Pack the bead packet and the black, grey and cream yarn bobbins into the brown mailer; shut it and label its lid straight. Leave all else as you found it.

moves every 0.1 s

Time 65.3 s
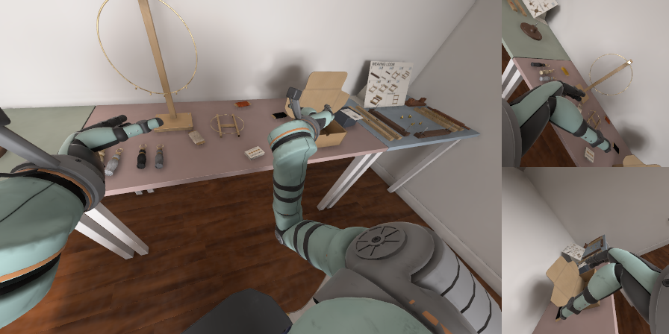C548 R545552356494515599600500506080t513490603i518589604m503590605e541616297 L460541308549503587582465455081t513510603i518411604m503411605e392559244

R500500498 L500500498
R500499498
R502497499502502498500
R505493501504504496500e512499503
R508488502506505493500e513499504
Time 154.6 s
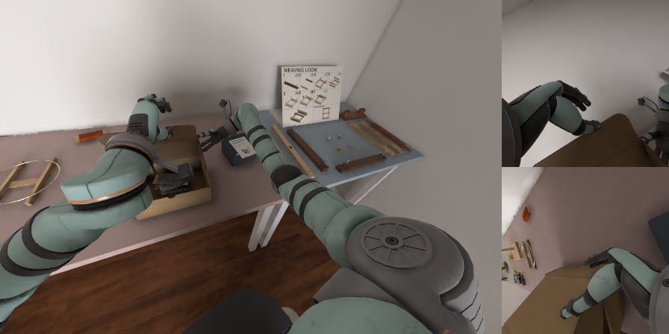C548 R464602368424498435474593527080t512490603i518588605m503589605e538590321 L461555331505557582522579443030t513482605i518439605m504439606e411586246

R498499492 L499505501
R494500488500500501500 L498511503
R493500487 L497513504
R493500487 L498513504t500496500i500502500m500504500e494499495
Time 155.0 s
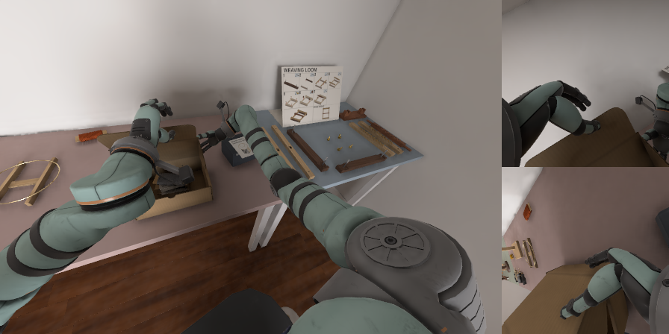C548 R462602365424497435473593527080t512490603i518588605m503589605e538592319 L461559333505557582522579443031t513482605i518439605m504439606e411588245

R493500487 L498512504t500493500i500504500m500506500e494499496
R493500488 L498511503i500504500m500506500e495500497
R496500492 L499507501t500494499i500505500m500506499
Lt500495499i500505500m500506499
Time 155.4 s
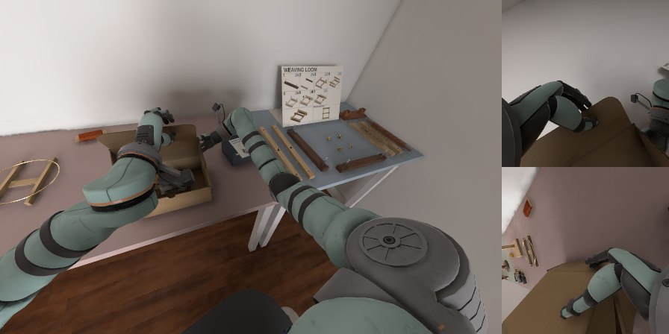C548 R459602361424497435473593527080t512490603i518588605m503589605e537595317 L460563335505557582522579443020t513476605i518443605m504445606e410588243

Lt500496500i500505500m500505500
Lt500497500i500505500m500505500
Lt500497500i500505500m500505500
R501499498 Lt500496500i500505500m500505500
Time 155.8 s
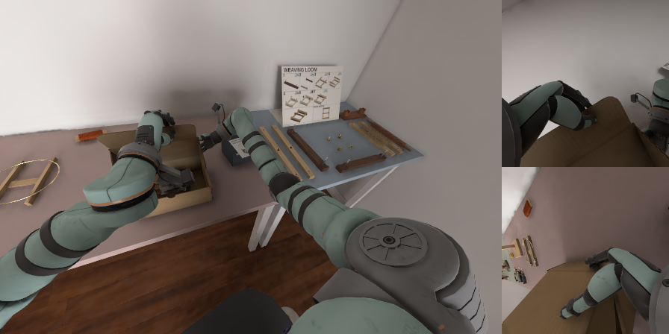C548 R459602361424497435473593527080t512490603i518588605m503589605e537595317 L460563335505557582522579443008t513471604i518450605m504452605e410588243

Li500505500m500505500
Lt500496500i500505500m500504500
Lt500499500i500506500
Lt501487495i499509496m500504497
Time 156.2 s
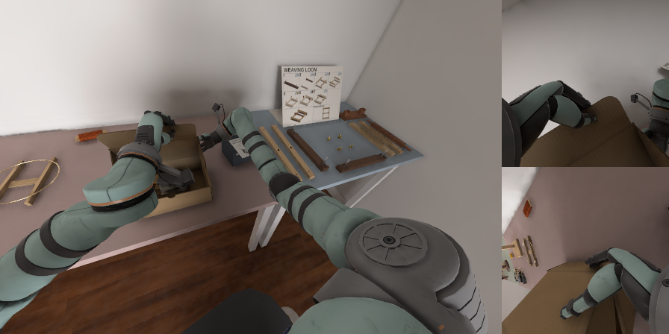C548 R459602361424497435473593527080t512490603i518588605m503589605e537594317 L460563335505557582522579443002t513469605i518454606m504456606e410588243

Lt503473487i498517491m500508495
Lt505464478i498522486m501511493
Lt505466479
Li498523487m502512493
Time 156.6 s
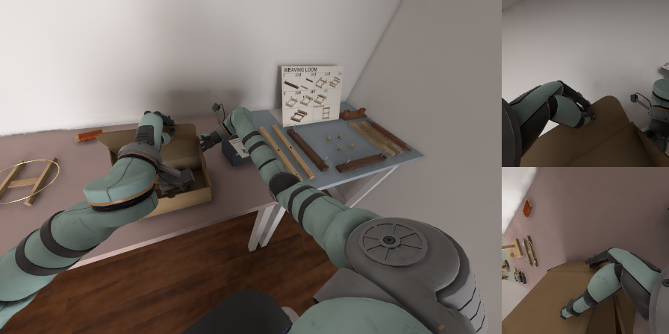C548 R459602361424497435473593527080t512490603i518588605m503589605e537594317 L460563335505557582522579443000t513466603i518456605m501457605e410588243

Lt504468480i498523486
L501498498
hold
hold
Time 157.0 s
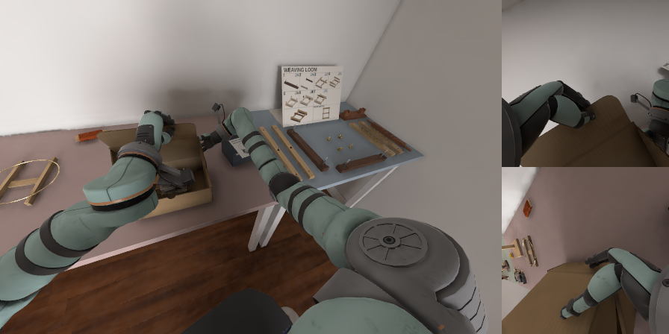C548 R459602361424497435473593527080t512490603i518588605m503589605e537594317 L460563335505557582522579443000t514465603i518456605m504457605e410588243

hold
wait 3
R501499498 L501502496508500503500
R501499498500501500500 L502504493516500506500
L502505492518500508500
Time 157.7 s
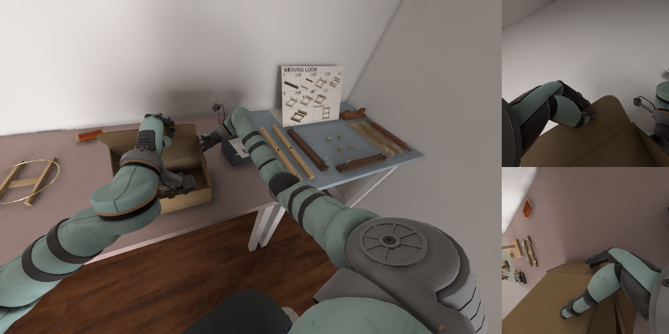C548 R459602361424497435474593527080t512490603i518588605m503589605e537595317 L460563334503548588519586453000t514465603i518455605m504457605e410591241

L502506492518500508500e497511487
R501499497501500500500 L503507492518500507500t503469481m501513492e499510488
L503508492519500507500e501510489
R501499497501500500500 L503509492519500507500e502510491
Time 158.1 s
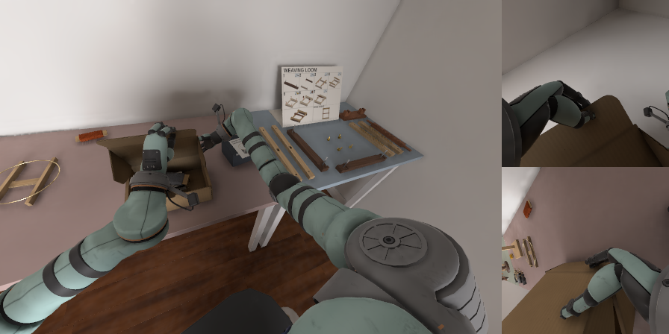C548 R459603362424498435474592528080t512490603i518588605m503590605e537595317 L461566332498523597509597477000t514465603i518454605m502457605e410597235

L503509492518500507500e502508494
R501499497501500500500 L503510493518500508500
R501498497501500501500 L503511492518501508500t503469482i498526485
R501499497501500501500 L504512491514501505500
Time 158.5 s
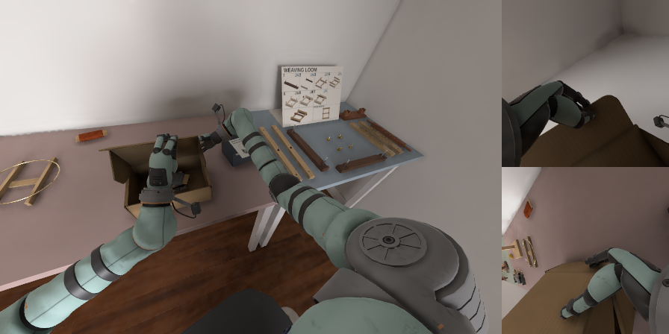C548 R459603361424498435473592529080t512490603i518588605m504590605e538595317 L462569329498498600498600502000t514465603i518454605m502457605e411601232

L503513491508500503500
R501498497501500500500 L503515492
R501498497 L502515494
L502516495t502470483m502514492
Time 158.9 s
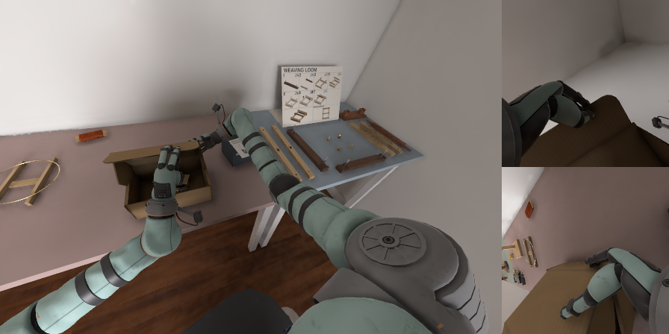C548 R459603361424499435473591530080t512490603i518588605m504591605e538596317 L463575326498491600496599509000t514464603i517454605m502457605e412603230

R501499498501500501500m499498501 L501517497
Rm499497501 L500516500
R501500498 L500515501
R501500497500500500500m498496501 L499513501
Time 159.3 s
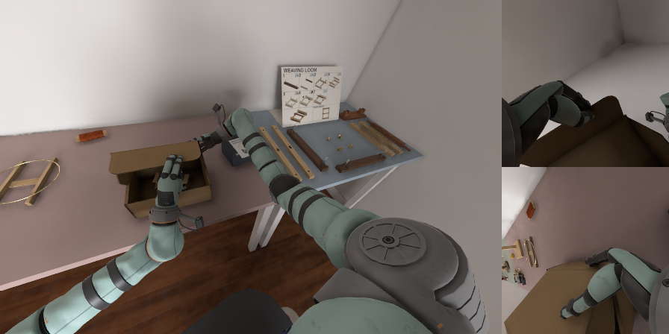C548 R459603361424499435472591531080t512490603i518588605m504592605e538596317 L463581326498490599496599510000t513465604i517456605m505456605e413606229

R501499497501500500500m498496501 L499511501t502476487i499518490m500512493
L500508500t500491496i500506497m500504498
Rm498495501 L500506499t501499499i500498500m500499500
R501500497500500500500 L500505500t501499500i500497501m501498501
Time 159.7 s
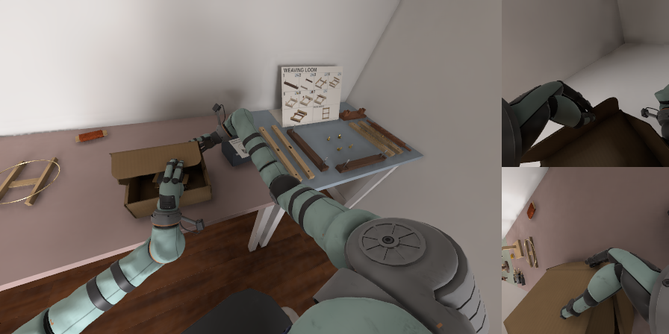C548 R459603361424500435472590532080t512490603i518588605m504591605e538596316 L463584326498490599496599510000t512468604i518456604m504455605e414607228

R501499497501500500500m498495501 L500504500t501500499i500497500m500498500
Rm498495501 L500503500t500501500i500498500m501499500
Lt500505500i500495500m501495499
Lt500510501i500489500m501490499
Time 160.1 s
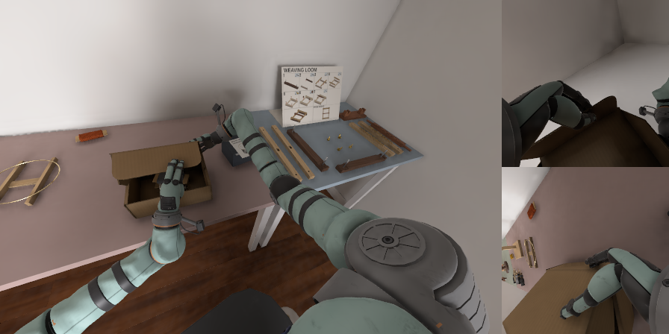C548 R459603361424500435472590533080t512490603i518588605m503590605e538596316 L463586326498490600496599510006t513469604i518451605m504450606e415607228

Li500489500m500490499
Li500491499m499492498
Rm499495500 Lt500503500m499497499
hold
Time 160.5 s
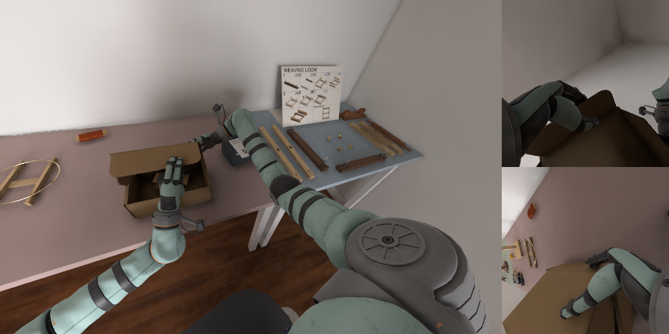C548 R459603361424500435472590533080t512490603i518588605m503589606e538596316 L463586326498491600496599509027t513477605i518438605m504438604e415607228

R501499497 Li500501500m499502500
Rm499498500 Li500503501m499504500
Li500504501m499505500
Li500505500m500506500
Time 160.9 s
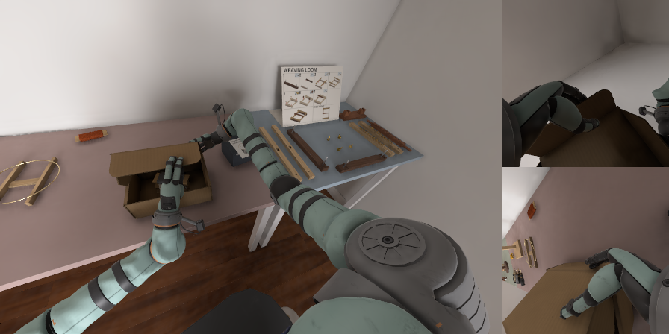C548 R459603361424500435472590533080t512490603i518588605m503588605e538596316 L463586326498491600496599509027t513478604i518438605m503439605e415607228

Rm500499500 Li500505500
Lm500505500
Rm500500501 Li500504500m500505500
Lm500505499
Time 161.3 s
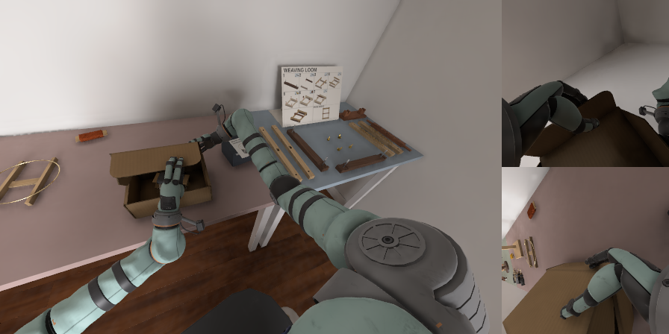C548 R459603361424500435472590533080t512490603i518588605m503588605e538596316 L463586326498490600496599509024t513478604i518442606m503442606e415607228

Rm499500501
hold
Rm499500500 Li500502499
Lm501503499
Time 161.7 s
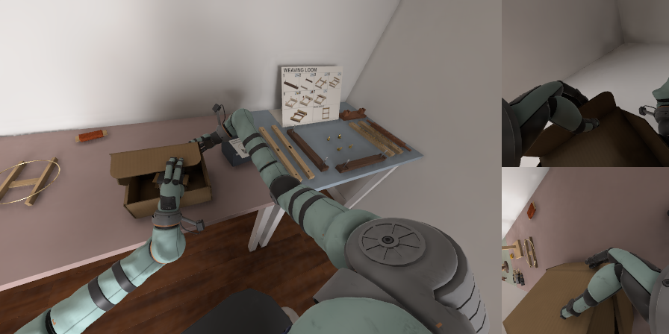C548 R459603361424500435472590533080t512490603i518588605m503589606e538596316 L463586326498490600496599509022t513478605i518443605m503443605e415607228

hold
hold
Rm500501499
Li500501500
hold
hold
Lm500502500
Li499500500
hold
hold
Rm500500501
Li501500500m499502499
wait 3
Lm500502500
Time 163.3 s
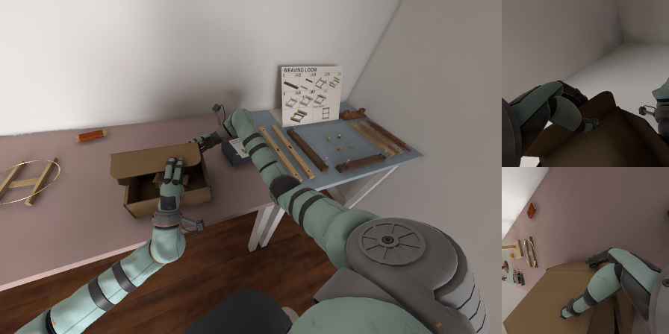C548 R459603361424500435472590533080t512490603i518588605m504590606e538596316 L463586326498491600496599509023t513478605i518443605m503443605e415607228

hold
Li500501500
hold
Rm499500499 Lm501503499
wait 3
Rm500499500
hold
hold
Li499501500
hold
Rm500500501
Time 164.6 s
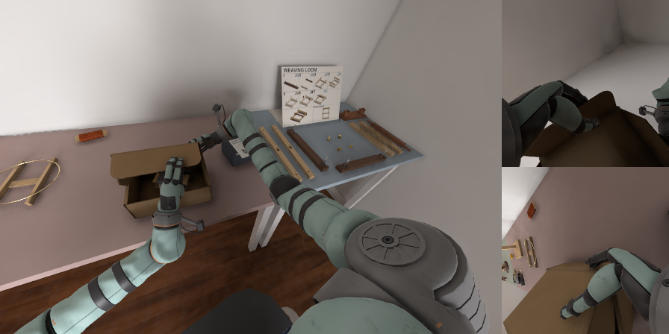C548 R459603361424500435472590533080t512490603i518588605m503590605e538596316 L463586326498491600496599509023t513478605i517443606m504443605e415607228

R501499497501501501500 L500501499499501499500t500504500i500497500m500498500
R501500497503501502500 L499505499496502498500t500510500i500490500m499492500
R502500496504501502500 L499510500491502496500t500511500i500487499m499488499e496497500
R501500496505500501500 L499512500487501495500i500488499m499490499
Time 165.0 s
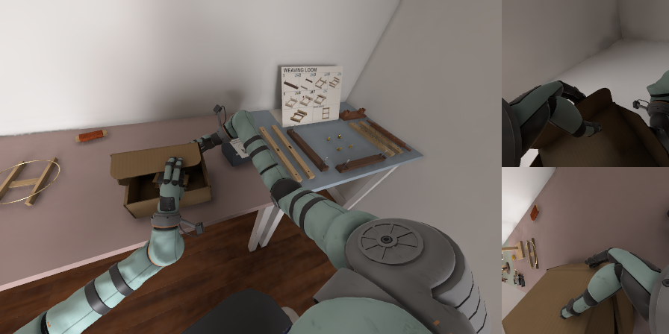C548 R459603361423501436470588537080t512490603i518588605m503590606e539598315 L463588326500498600499600502040t513486605i517433606m503433605e413607227

R501500496505499501500 L499511500484500494500i500493499m500495499
R501500496505499502500 L499512500483500493500
R501500496506499502500 L500512500483500493500m500503500
R501500496506498501500 L500511500482500494500i500502500m500506500
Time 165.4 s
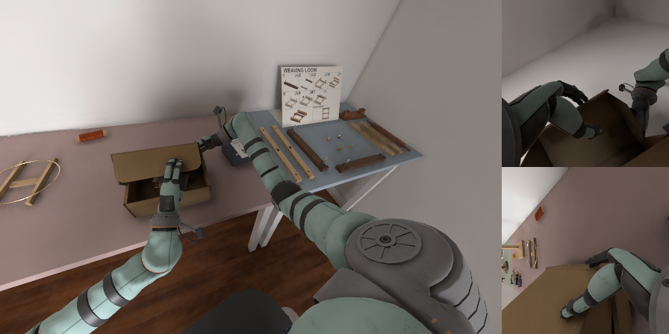C548 R459603360424505435467583545080t512490603i518588605m504590605e539600314 L463594326501525597510596475052t513490605i517426605m503423604e413609224

R502500496507498501500 L500511499482500493500i500505501m500509500
R502501496508498502500m499498499 L500511498482500493500i500505501m500510500e497497502
R502501495509498502500 L501510497482500493500m500510500e496495505
R501501495509498502500 L502509496483500494500m499509500
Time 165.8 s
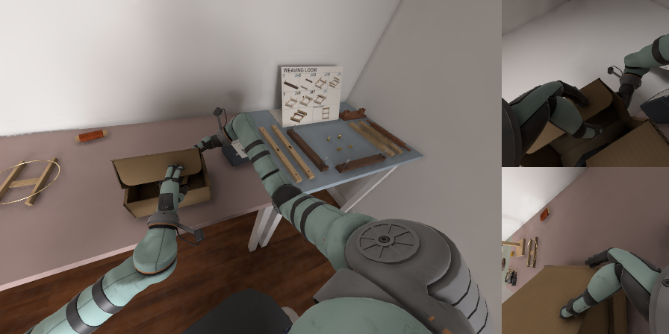C548 R460604358426512434464576554080t514490603i518588605m504589605e540602312 L463600325505549587519585451046t513490605i517431605m504432604e413609223

R501501495510498502500m499499500 L502508495483501494500
R502501494511498502500t499500500m499499501 L503508494484501494500
R502501493512498503500t498500500e492503495 L503509493487500495500m500500501
R502502494512498503500e492504494 L503511494493500497500m500498501
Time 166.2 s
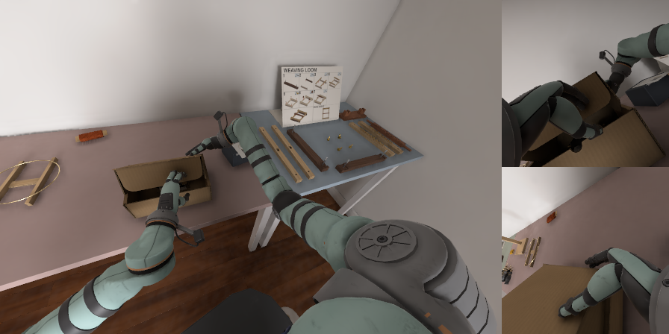C548 R460605357428521434460565565080t516490603i518588605m503589605e541605309 L464604322509566575524572434043t513490605i517432606m503437604e413609223

R501502494512498502500t496500500 L502513494m500497501
R501502494512498502500 L502513494499500500500m500496501
R501502494511498502500t494500499m500500501 L502511495m500496501
R501502494510498502500 L502510496m500495501
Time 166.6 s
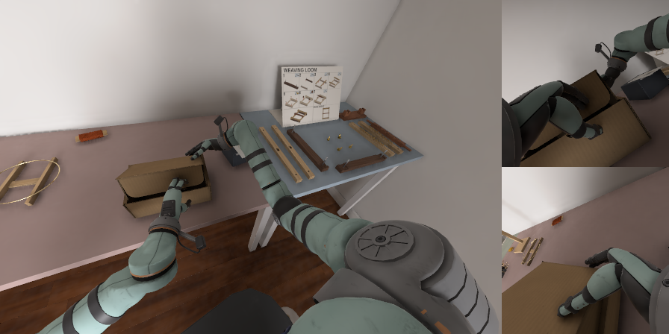C548 R460606355429530436456552573080t517490603i518588605m503589606e541608306 L465609320510567574524570433043t513490605i517432606m503436605e414611220

R501503494511498502500t492500499 L502509495m500494501e497498500
R501504494511499501500t492499499m500500499 L502505493m501493501
R501504494512499501500 L503501491
R502504494513499502500t491500498 L504498488m500493501
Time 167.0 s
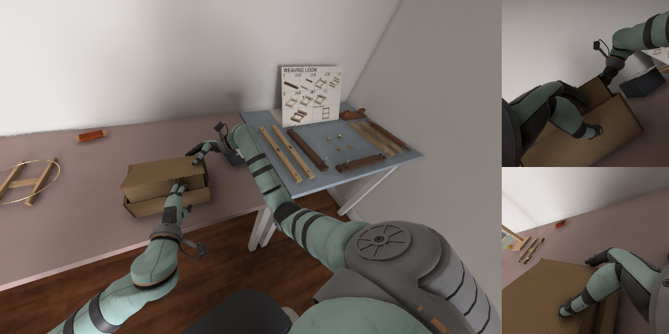C548 R461608354430539440453539580080t514489603i518588605m503589605e542610303 L466611317510567574524570433046t513490605i517432606m504432606e414612218

R502504494513499503500t491500499 L506495485
R501504495514499503500t492502499 L507491481m499500500
R502505495515499503500t496502499 L508488479m500503499
R502505495514499503500e493506489 L508487481e499500498
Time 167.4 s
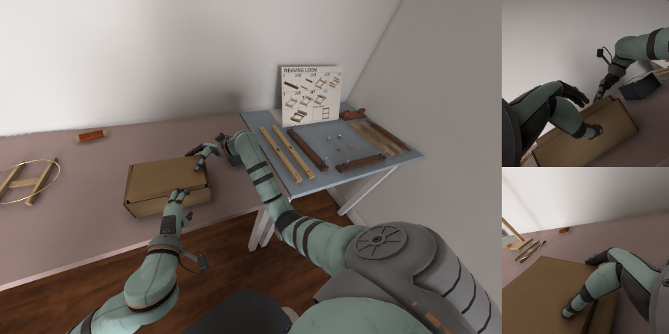C548 R461610353429548448451519585080t512491602i518588605m503589605e543614298 L469607309510567574524570433046t513490605i517432606m503430606e416614214

R502505496512500504500e493505490 L507488484e498499501
R501505497510500504500t494502499e498503494 L504490489m500501500
R501504498508500503500t499502500e501501499 L503492493
R501502498t497504501
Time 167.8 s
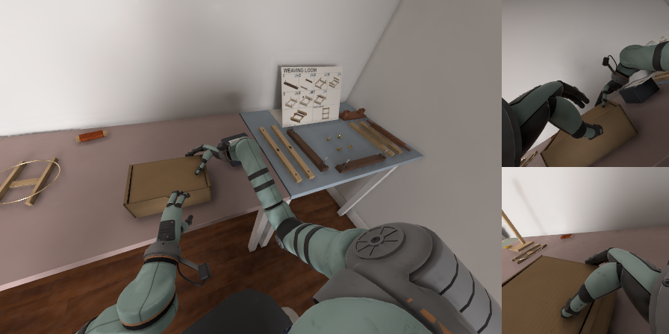C548 R462611353427551455451506587080t514490602i518588605m503589605e544617294 L470603305510567574524571433046t513490605i517432606m504432605e416615214

Rt497504500 L501499499
Rt499503500
Rt496503500i500501499
Rt496504501
Ri500502499
Rt495504501 L500501499
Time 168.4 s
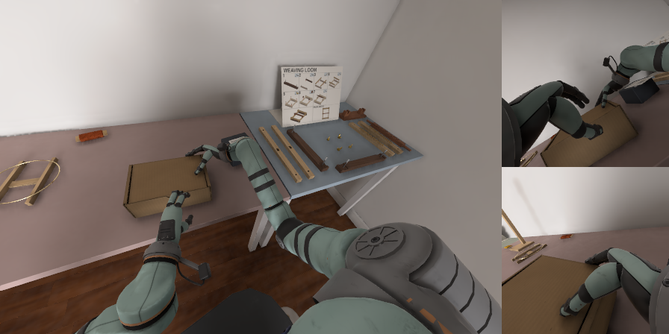C548 R462611352427551455450506587080t515491602i518588605m503589605e544617294 L470602305510567574524571433045t513490605i517432606m504432605e416615214

Rt496504500
Rt497503500
Ri500503499
hold
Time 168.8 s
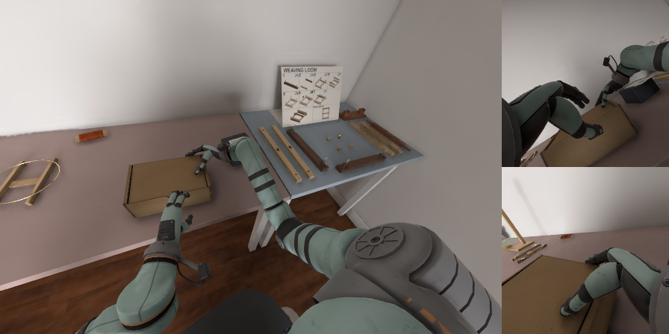C548 R462611352427551455450506587080t515491602i518589604m503589605e544617294 L470603305510567574524571433045t513490605i517432606m504432605e416615214

Rt495503501
Ri499500500
Ri500499500
Rt496503500
Rt495503500
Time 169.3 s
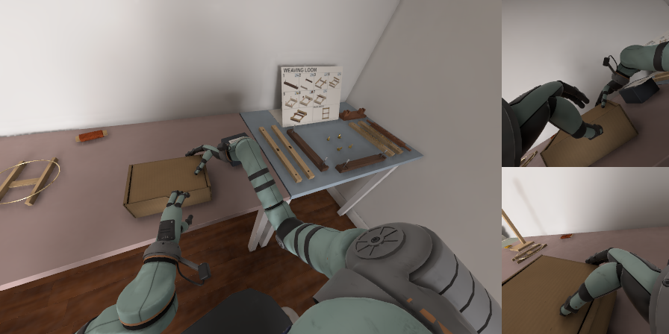C548 R462611352427551454450506587080t515492603i518589604m503589605e544617294 L470603305510567574524571433045t513490605i517432606m504432605e416615213

Rt496503500
hold
hold
Rt495503500
Rt496502500
Rt495503500
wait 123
R502492502
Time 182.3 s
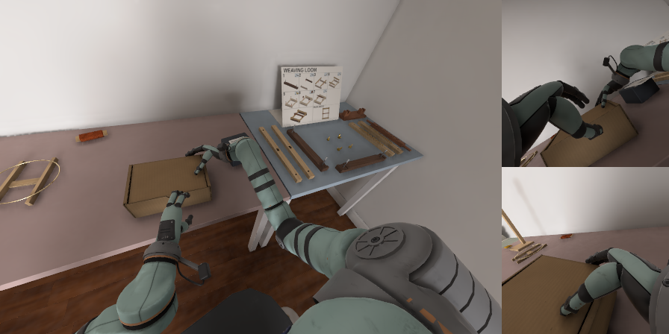C548 R462611352427551455450506587080t515492602i518589604m503589605e544617294 L470603305510567574524571433045t513490605i517432606m504432605e416615214

R504482505t497509503i500493501m500497500
R505478506504501500500t500511503i500487502m500491501
R506479505507502499500t502512502i500484501m500487500 L501500499
R509482503511504498500t501508500i500487500m500488500
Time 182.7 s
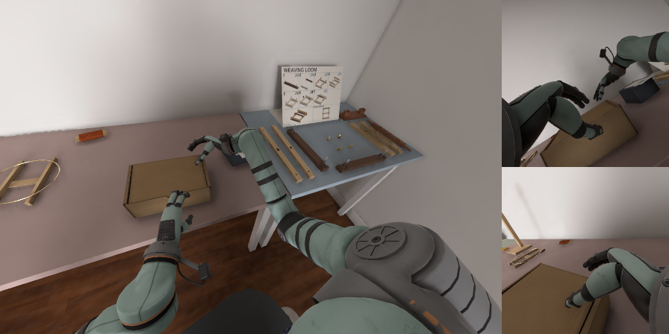C548 R464603355427555460453500588059t513505605i518575605m503579605e546615298 L470603305510567574524571433045t513490605i517432606m504432605e416615213

R511486502514506497500t500505500i500489500m500489500
R514490501516506497500t500506499i500488500m500488500
R517492501516506497500t500509500i500489500m500488500
R521495500516506496500t500510500i500495500m500488500e505505491
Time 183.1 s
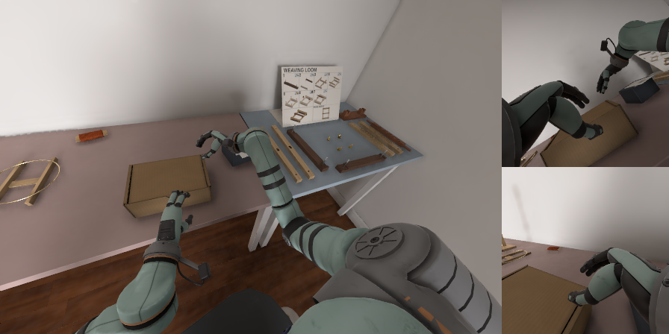C548 R471599357427566482461481590037t513513605i518561605m503564605e549617295 L470603305510567574524571433045t513490605i517432606m504432605e416615213

R524497499516506496500t500509500i500496500m500495500e507507489
R526499499516505497500t500503500i500498500m500496500e510507487
R528502499516505497500i500499500m500499500
R530503499516506496500t501506499i500495499m500496499
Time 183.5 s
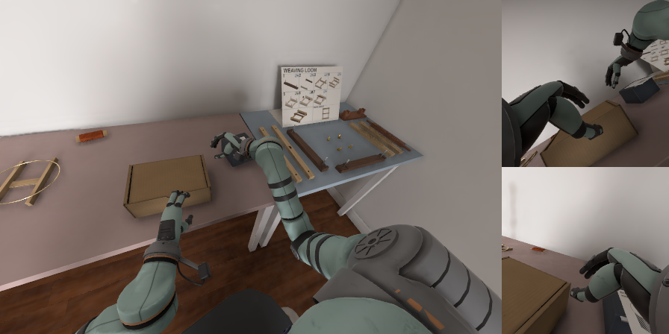C548 R483599358431572505467461586029t513518605i518559605m503559605e556621288 L470603305510567574524571433045t513490605i517432606m504432605e416615213

R532505498516506496500t500502500i500499500m500499500
R533506498516506497500i500501500
R534507499516506497500
R533509499516506497500i500501500
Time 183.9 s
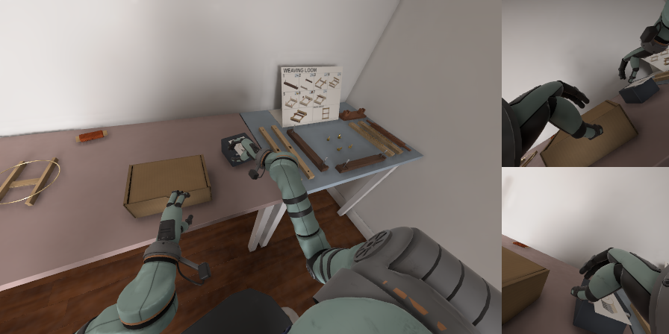C548 R498602359436571529472443577026t513520605i518559605m503558605e566624277 L470603306510567574524571433045t513490605i517432606m504432605e416615214

R532510499516505497500
R531510500516505496500
R529510501516506496500
R525511502516506497500
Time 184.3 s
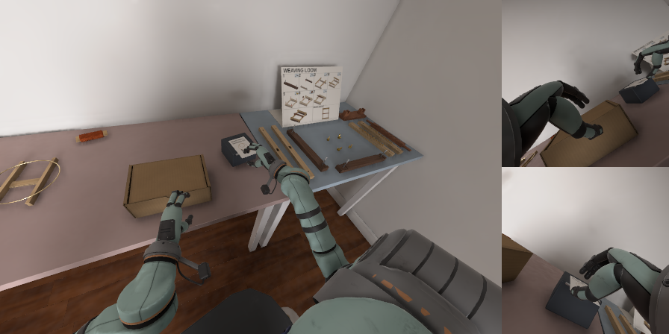C548 R511606360444565551474427563026t513520605i518559605m503558605e576624265 L470603306510567574524571433045t513490605i517432606m504432605e416615214

R521512503517506497500
R515511505517506497500
R509511506515505497500
R503509506512504497500
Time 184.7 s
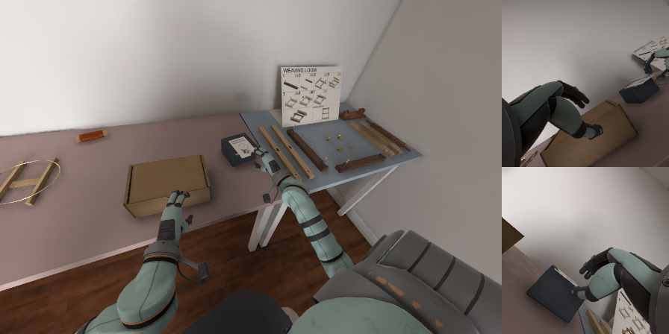C548 R517611364452553569474416547026t513520605i518559605m503558605e581623259 L470603306510567574524571433045t513490605i517432606m504432605e416615214

R500506505509503498500
hold
hold
hold
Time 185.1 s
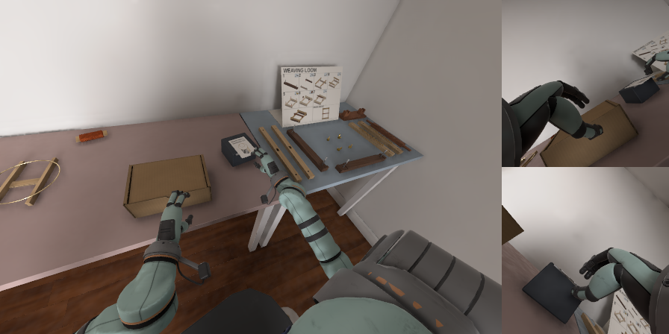C548 R517612365454550573474413542026t513520605i518559605m503558605e581623260 L470603306510567574524571433045t513490605i517432606m504432605e416615214

R496500505
R492501511
R491502514
R491501514
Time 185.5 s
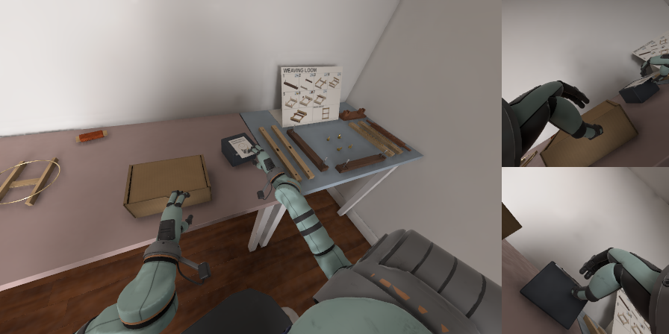C548 R514613370453550573474413542026t513520605i518559605m503558605e579623264 L470603306510567574524571433045t513490605i517432606m504432605e416615214

R491501513
R492500511t500504500i500498500m500497500
R495499506t500506500i500496500m500495500
R499498500t500506500i500496500m500495500
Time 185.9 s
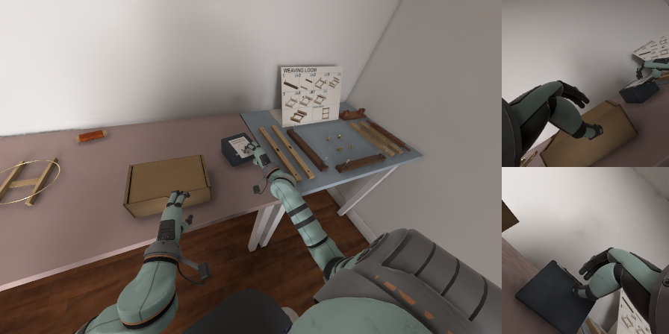C548 R511613375453550573474413542019t513524605i518556605m503555605e576624270 L470603306510567574524571433045t513490605i517432606m504432605e416615213

R500496498t500506500i500496500m500495500
R500495498t500505500i500495500m500495500
R500496499t500505500m500495500
R501496499t500505500i500495500m500494500
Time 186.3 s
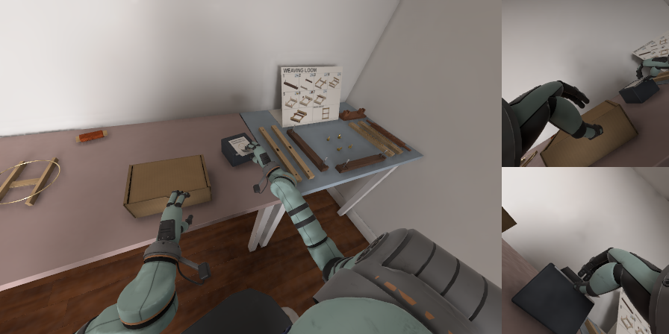C548 R511611375453550573474413542007t513530605i518551605m503549606e575624270 L470603306510567574524571433045t513490605i517432606m504432605e416615214

R501496498501501500500t500506500i500495500m500494500
Rt500506500i500495500m500494500
R500498498500500500500i500495500
R500499499i500495500m500499499
